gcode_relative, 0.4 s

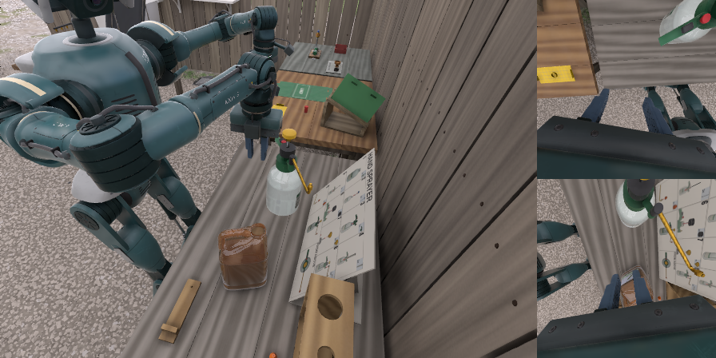R 444 -33 334, 0 5 -100, 100 3 0, 23. L 359 326 346, -2 0 -100, -30 -96 0, 59. Base. Camera 594 -553 746, -16 72 -68, 97 25 3

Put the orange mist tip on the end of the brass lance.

T1 G91 G1 X-5.3 Y-111.0 Z-24.8 A2.4 B-0.2 C-21.4 S33.5
